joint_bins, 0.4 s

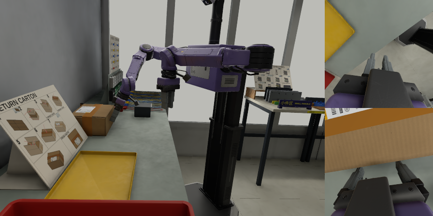R joints 97 20 53 84 -88 -64 112, 599 -122 63, 36 -13 -92, -35 -94 0, 94. L joints 99 65 81 119 -53 -106 18, 438 243 214, 0 0 -100, -94 -35 0, 24. Torso joints 820. Base. Camera 827 1063 438, -39 -88 -25, -92 39 5

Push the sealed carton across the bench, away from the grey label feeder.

151 138 130 150 147 114 128 247 128 129 128 129 128 128 129 65 128 128 128 128
